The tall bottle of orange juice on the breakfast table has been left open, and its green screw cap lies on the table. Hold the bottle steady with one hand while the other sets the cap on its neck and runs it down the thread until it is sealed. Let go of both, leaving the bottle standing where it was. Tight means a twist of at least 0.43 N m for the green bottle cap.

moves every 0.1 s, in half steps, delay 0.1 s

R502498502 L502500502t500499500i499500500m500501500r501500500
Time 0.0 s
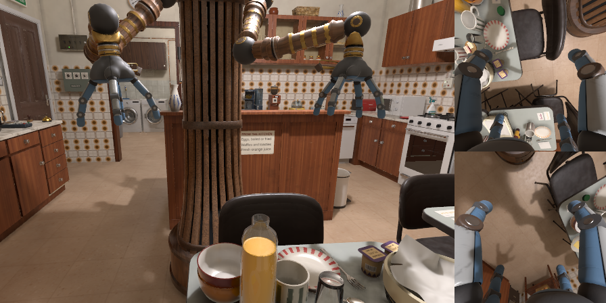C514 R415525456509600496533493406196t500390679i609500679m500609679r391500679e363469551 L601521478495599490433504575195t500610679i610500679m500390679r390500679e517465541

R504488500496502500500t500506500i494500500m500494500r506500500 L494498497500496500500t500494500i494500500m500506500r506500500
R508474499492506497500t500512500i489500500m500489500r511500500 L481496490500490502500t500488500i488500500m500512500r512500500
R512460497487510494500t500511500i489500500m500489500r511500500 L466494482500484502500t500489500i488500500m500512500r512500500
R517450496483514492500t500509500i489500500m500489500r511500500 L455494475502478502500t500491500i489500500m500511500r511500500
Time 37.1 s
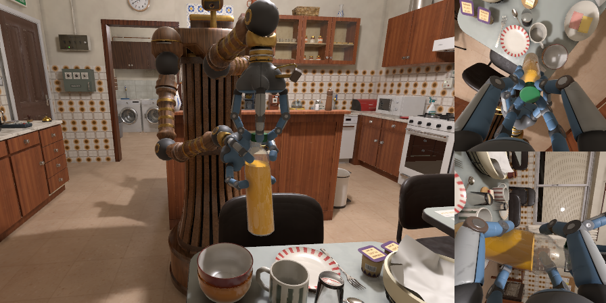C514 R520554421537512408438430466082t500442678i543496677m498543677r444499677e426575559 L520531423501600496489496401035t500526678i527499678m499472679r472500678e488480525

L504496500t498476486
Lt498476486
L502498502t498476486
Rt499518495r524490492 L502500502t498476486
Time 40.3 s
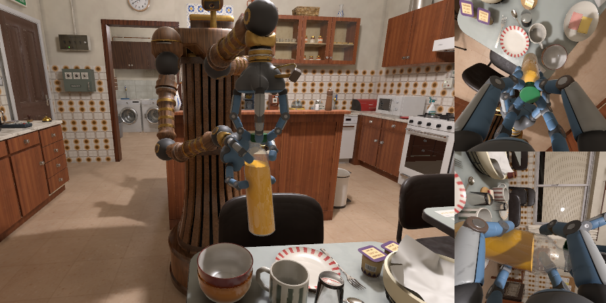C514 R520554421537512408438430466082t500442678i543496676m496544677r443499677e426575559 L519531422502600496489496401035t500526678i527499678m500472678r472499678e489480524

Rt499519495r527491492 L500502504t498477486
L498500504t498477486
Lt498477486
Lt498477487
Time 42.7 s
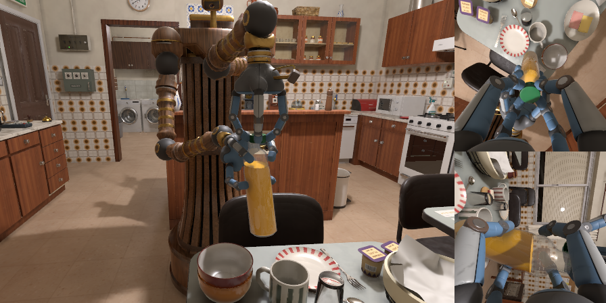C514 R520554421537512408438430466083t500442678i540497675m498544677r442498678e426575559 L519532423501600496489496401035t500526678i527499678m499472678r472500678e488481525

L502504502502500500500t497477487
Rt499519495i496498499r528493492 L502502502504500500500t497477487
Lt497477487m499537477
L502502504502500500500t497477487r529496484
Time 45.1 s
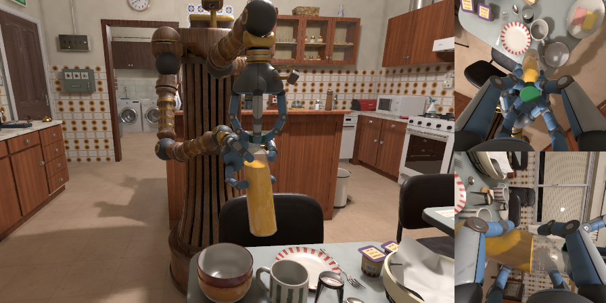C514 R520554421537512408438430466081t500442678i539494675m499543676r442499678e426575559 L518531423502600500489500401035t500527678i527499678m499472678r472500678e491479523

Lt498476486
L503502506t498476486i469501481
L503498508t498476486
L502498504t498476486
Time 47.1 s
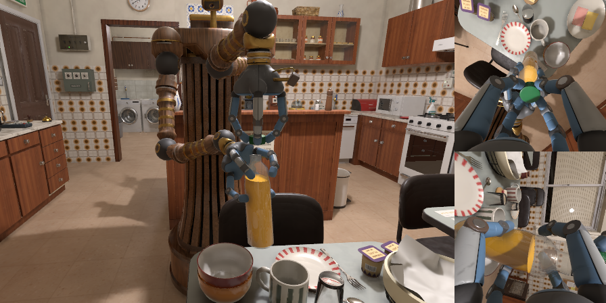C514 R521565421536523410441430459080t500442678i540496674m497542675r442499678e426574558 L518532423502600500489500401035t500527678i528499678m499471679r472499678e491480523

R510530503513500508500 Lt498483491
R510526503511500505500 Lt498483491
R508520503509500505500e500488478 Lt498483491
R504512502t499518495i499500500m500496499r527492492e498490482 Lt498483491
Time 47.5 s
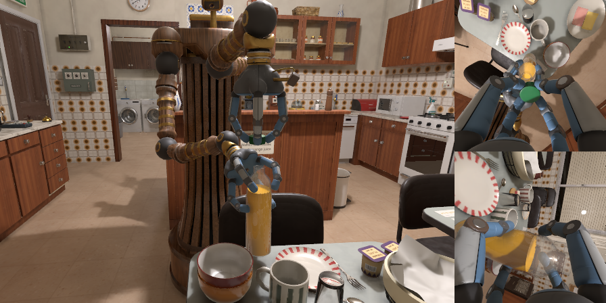C514 R523574421534534412445431452080t500442678i540495674m496542675r443499678e427573555 L518532423502600500489500401035t500527678i528499678m499471679r472499678e491480523

R504508502 Lt498483491
R504504504 Lt498483491
Lt498483491
Lt498483491
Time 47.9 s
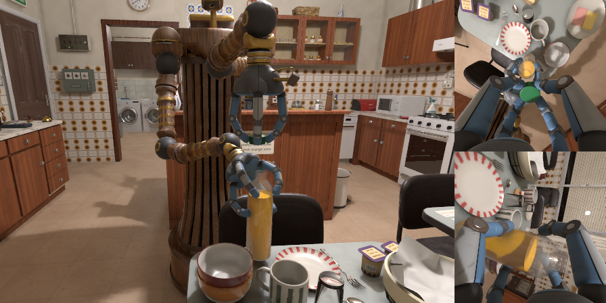C514 R524577421533536413446431451080t500442678i540495675m496541675r443499678e427572554 L518532423502600500489500401035t500527678i528499678m499471679r472499678e491480523

R500494502 Lt498483491
Lt498483491
Lt498483491
Lt498483491
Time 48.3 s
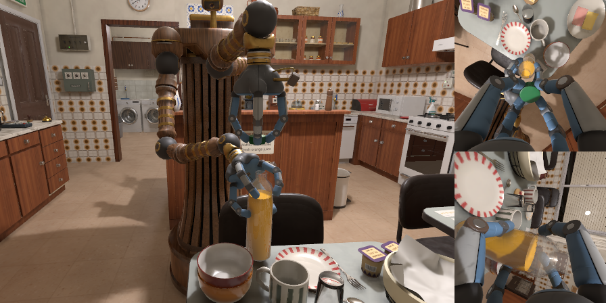C514 R524577421533536413446431451080t500442678i540495675m496541675r443499678e427572554 L518532423502600500489500401035t500527678i528499678m499471679r472499678e491480523

R500498502502500500500t499518495i498500500m501497499 Lt498483491
R500502500504500500500 Lt498483491
R500504498506500501500 Lt498483491
R498504498 Lt498483491r520497490
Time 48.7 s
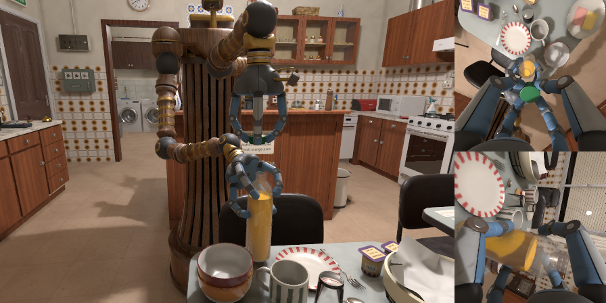C514 R524578420533537413446432450080t500442678i540495675m497541675r443499678e427572553 L518532423502600500489500401035t500527678i528499678m499471679r472499678e491480523

R498504498504500500500 Lt498483491
R500504500 Lt498483491
R500502502 Lt498483491
R500504504 Lt498483491
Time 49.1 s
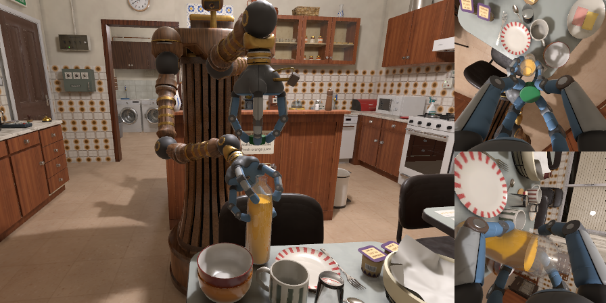C514 R523580419533540415446433448080t500442678i540495675m497541675r444499678e427571552 L518532423502600500489500401035t500527678i528499678m499472679r472499678e491480523

R500504504 Lt498483491
R502504504 Lt498483491
R500506504 Lt498483491
R500506504 Lt498483491
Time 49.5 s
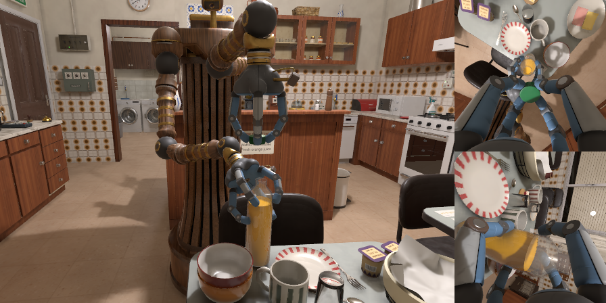C514 R523582419533540415446434448080t500442678i540495675m497541675r444499678e427572553 L518532423502600500489500401035t500527678i528499678m499472679r472499678e491480523

R500494504t499517496i497501499 Lt498483491
Lt498483491
Rt499517495r526490492 Lt498483491i477501488
Lt498483491
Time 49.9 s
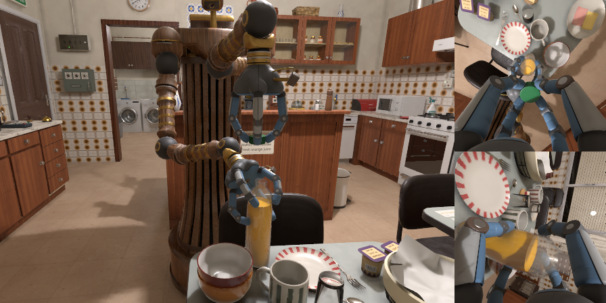C514 R523583420533540415446434448079t500443678i540495675m497541675r444500678e427572553 L518532423502600500489500401035t500527678i528499678m499472679r472499678e491480523

Lt498483491
Lt498483491
Rt499516496r525493493 Lt498483491
R502498502t500508499i499501500m500499500r512496498 Lt498483491
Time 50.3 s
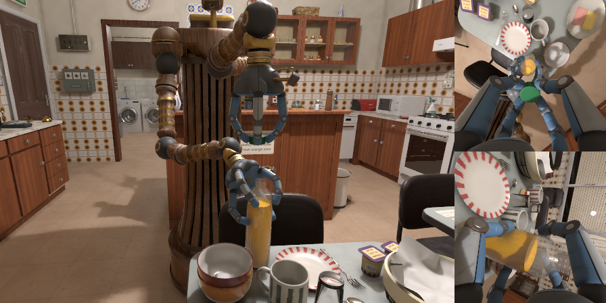C514 R523583419533540415446434448079t500443678i540495675m497541675r444500678e428572553 L518532423502600500489500401035t500527678i528499678m499472679r472499678e491480523

Rt500499500i501500500m500501500r500500501 Lt498483491
R500496502500500500500r499499500 Lt498483491
Rt500498500i502500500m500501500r499499500 Lt498483491
Rt500499500i503500500m501502500r500499499 Lt498483491
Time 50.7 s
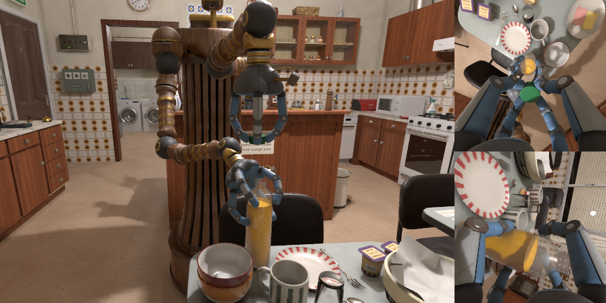C514 R523582419533540415446434448083t500441678i540495675m497543676r441502679e428572553 L518532423502600500489500401035t500527678i528499678m499472679r472499678e491480523

Rt500498500i504500500m501503500r499498499 Lt498483491
Rt500491500i517502502m502519502r492498500 Lt498483491
Rt500483500i526504503m502529502r485497500 Lt498483491
Rt500481500i529504503m502529502r477497500 Lt498483491
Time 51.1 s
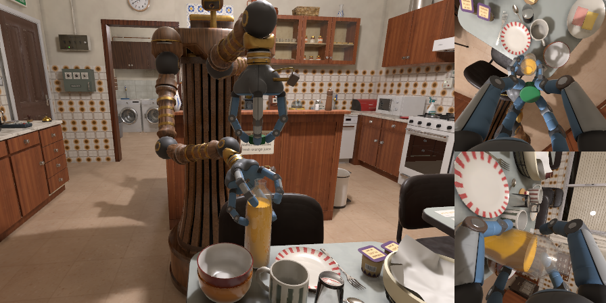C514 R523582419533540414446434448092t500437678i546495676m498548676r437502678e427572553 L518532423502600500489500401035t500527678i528499678m499472679r472499678e491480523

Rt500488500i521503501m501519501 Lt498483491
Rt500497500i512502500r494500500 Lt498483491
Rt500502500r503501500 Lt498483491
Rr505501500 Lt498483491
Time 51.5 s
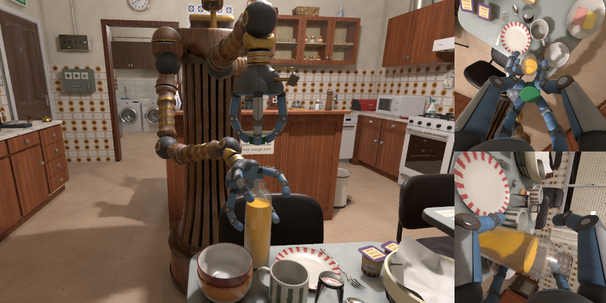C514 R523583419533540415446434448138t500419678i575500678m499576679r417499678e428572553 L518532423502600500489500401035t500527678i528499678m499472679r472499678e491480523

Lt498483491
Rr502500500 Lt498483491
Lt498483491
Lt498483491
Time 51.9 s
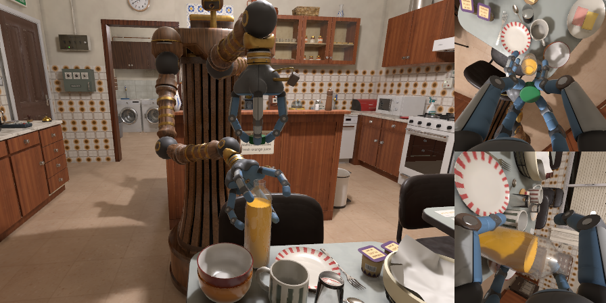C514 R523583419533540415446434448136t500422678i577500678m499577679r421500678e428572553 L518532423502600500489500401035t500527678i528499678m499472679r472499678e491480523

R500500504494500497500 Lt498483491
R497504508487500494500 Lt498483491
R492508513479500492500 Lt498483491
R492508515473500487500 Lt498483491
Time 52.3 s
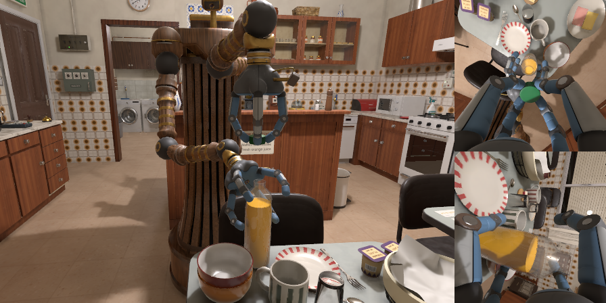C514 R523583420534535413445433451136t500422678i577500678m499577679r422500678e427573556 L518532423502600500489500401035t500527678i528499678m499472679r472499678e491480523

R492508515471500487500 Lt498483491
R494506515473500489500 Lt498483491
R496506514479500492500 Lt498483491
R497506512485500492500 Lt498483491
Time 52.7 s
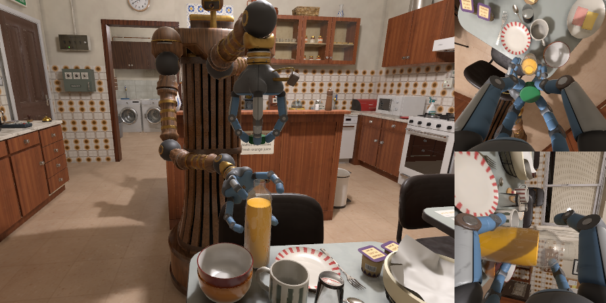C514 R521584422536515408439430464136t500422678i577500678m499577679r422500678e429578567 L518532423502600500489500401035t500527678i528499678m499472679r472499678e491480523

R499502508491498495500 Lt498483491
Lt498483491
Lt498483491
Ri499500500m501499500r501500500 Lt498483491
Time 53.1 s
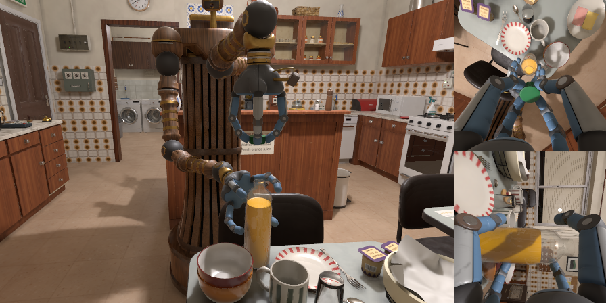C514 R521585423538507408436430469136t500422678i577500678m499577679r422500678e430580571 L518532423502600500489500401035t500527678i528499678m499472679r472499678e491480523

Rt500505500i494500500m501495500r506500500 Lt498483491
Lt498483491
Rt500506500i494500500m500495500r506500500 Lt498483491
Rt500505500i495500500m500495500r505500500 Lt498483491
Rt500505500i495500500m500495500r505500500 Lt498483491
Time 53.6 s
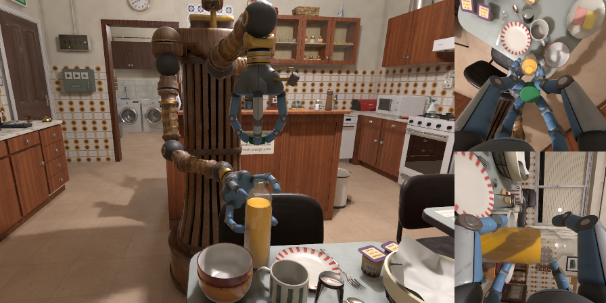C514 R521585423538507408436430469127t500427678i572500678m500573679r427500678e430580571 L518532423502600500489500401035t500527678i528499678m499472679r472499678e491480523

Rt500505500i495500500m500495500r505500500 Lt498483491
Rt500505500i495500500m500495500r505500500 Lt498483491
Rt500505500i495500500m500495500r505500500 Lt498483491
Rt500505500i495500500m500495500r505500500 Lt498483491
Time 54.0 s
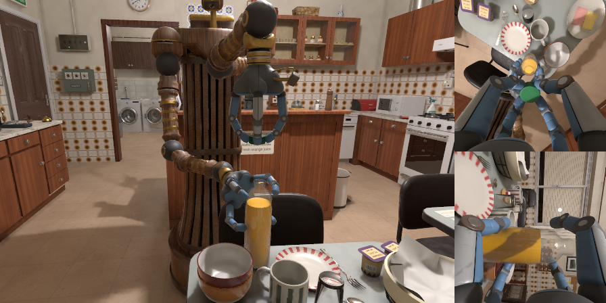C514 R521585423538507408436430469115t500433678i566500678m500567679r433500679e430580571 L518532423502600500489500401035t500527678i528499678m499472679r472499678e491480523

Rt500505500i495500500m500495500r505500500 Lt498483491
Rt500504500i496500500m500495500r499500500 Lt498483491
Rt500504500i495500500m500495500r499500500 Lt498483491
Rt500499500i496500500m500495500 Lt498483491
